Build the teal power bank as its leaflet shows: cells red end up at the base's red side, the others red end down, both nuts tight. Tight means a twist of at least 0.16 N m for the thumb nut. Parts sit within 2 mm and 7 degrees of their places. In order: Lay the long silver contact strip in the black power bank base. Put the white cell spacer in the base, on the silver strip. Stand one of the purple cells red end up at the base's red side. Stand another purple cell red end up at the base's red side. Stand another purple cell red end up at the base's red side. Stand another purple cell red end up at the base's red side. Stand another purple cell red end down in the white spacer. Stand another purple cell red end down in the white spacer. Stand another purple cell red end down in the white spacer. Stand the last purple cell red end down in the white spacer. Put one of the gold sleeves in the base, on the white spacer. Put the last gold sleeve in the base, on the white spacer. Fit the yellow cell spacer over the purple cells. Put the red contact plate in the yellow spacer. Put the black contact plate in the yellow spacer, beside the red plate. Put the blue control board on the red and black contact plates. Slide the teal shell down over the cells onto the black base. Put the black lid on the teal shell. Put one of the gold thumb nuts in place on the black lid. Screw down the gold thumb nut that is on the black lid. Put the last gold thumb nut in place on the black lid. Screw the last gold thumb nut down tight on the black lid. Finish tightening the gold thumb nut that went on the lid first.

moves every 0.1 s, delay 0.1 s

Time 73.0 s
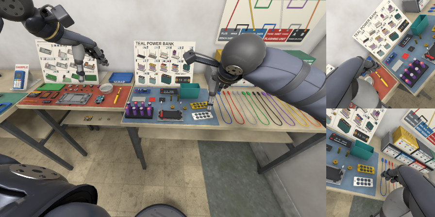C545 R542574335500600500534500594096t515488623i521606624m504606625r487607622l472604602e604552280 L439554348500600500466500406096t515512623i521394624m504394625r487393622l472396602e372537279

hold
B505500500
B516500500
B526500500
B527500500
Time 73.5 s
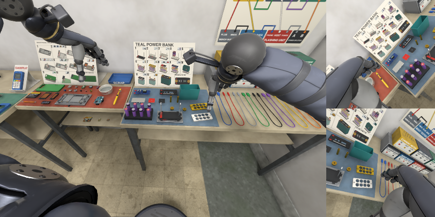C545 R542574335500600501534499594096t515488623i521606624m504606625r487607622l472604602e604552281 L439554348500600501466501406096t515512623i521394624m504394625r487393622l472396602e373537280

B517500500
hold
hold
hold
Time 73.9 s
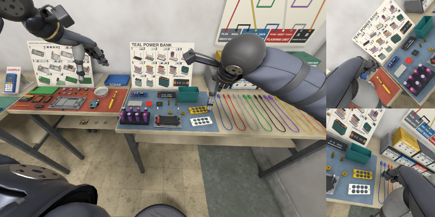C545 R542574335500600500534500594096t515488623i521606624m504606625r487607622l472604602e604552280 L439554348500600500466500406096t515512623i521394624m504394625r487393622l472396602e372537279

hold
hold
hold
hold
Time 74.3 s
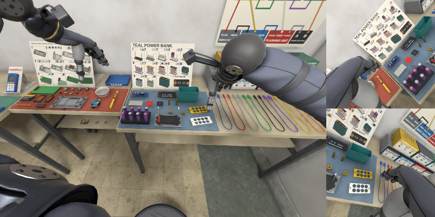C546 R542574335500600500534500594096t515488623i521606624m504606625r487607622l472604602e604552279 L439555348500600500466500406096t515512623i521394624m504394625r487393622l472396602e372537278

hold
hold
hold
hold
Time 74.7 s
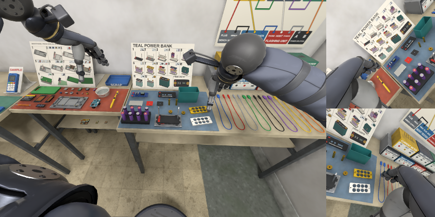C545 R542574335500600500534500594096t515488623i521606624m504606625r487607622l472604602e604552280 L439554348500600500466500406096t515512623i521394624m504394625r487393622l472396602e372537279

Li499500500m500513500r500505501
Li496500500m500539491r500528499l501515506
Li495500500m501557468r501560478l505546502
Li495500500m502547453r502559452l507563478
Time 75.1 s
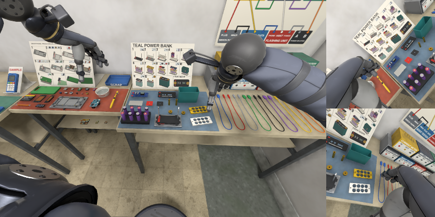C545 R542574335500600500534500594096t515488623i521606624m504606625r487607622l472604602e604552280 L439554348500600500466500406090t515512623i519395624m504421622r487411622l472404606e372537279

Lm502524459r504535447l506548454
Ll503520458
Ll501502479
Lr500500498l500499493
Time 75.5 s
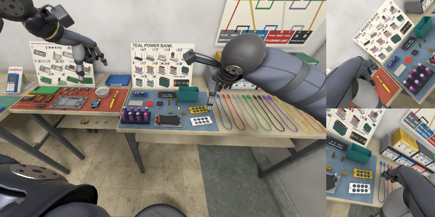C545 R542574335500600500534500594096t515488623i521606624m504606625r487607622l472604602e604552280 L439554348500600500466500406072t515512623i515395624m506457575r490460567l478462563e372537279

Lr500500499l500499497
L500500500l500499497
hold
L501501501
R502498498 L503506505500499500500l501500500
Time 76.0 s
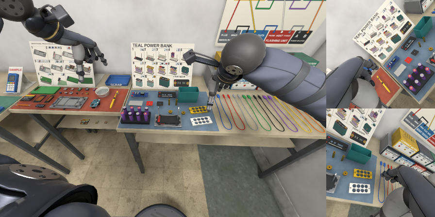C545 R542574335500600500534500594096t515488623i521606624m504606625r487607622l472604602e604552280 L439554348500600500466500406072t515512623i515395624m506457575r490460566l478461560e372537279

R505496496e506492495 L505514511500498501500t500495502i500510502
R508494493e511482490 L509526519500497501500t500488501i500517498
R511491490e513479487 L512535525501495501500t500489501i500516497
R515488487e516479483 L512539528501494501500t500489499i500512489
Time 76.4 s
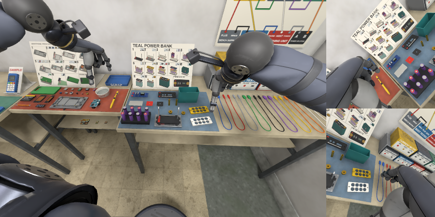C545 R545572333500600500534500594096t515488623i521606624m504606625r487607622l472604602e606549278 L442563354499600500469499405057t515504625i515409624m506457575r490460566l479461560e374533280

R518486485e518477479 L513540528501494501500t500491495i501510485
R521484483e520475474 L513541528501494502500t500488488i500504492
R523482481e519480473 L513540528501493502500t501488484i501503493
R525480479 L513540528501493501500t500490495i500504498m500500499l500500499
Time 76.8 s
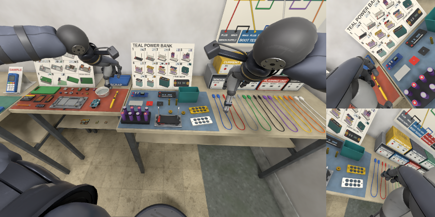C545 R553566326500600500534500594096t515488623i521606624m504606625r487607622l472604602e614539269 L447580366496600500478499402037t516490617i515420611m506457575r490460566l479461560e381522288

R526480478 L513541528501493501500t500489501i502513493m500500497r500500497l500500498
R526479478 L512541528502494501500t500500497i500500499m500499500r500501500l500501500
R525480479 L512540528502494501500t500496494i500503499m500499500r500500499l501500500
R524481479 L512541528501494501500t500505495i499493502m500500502r500500502l500500501
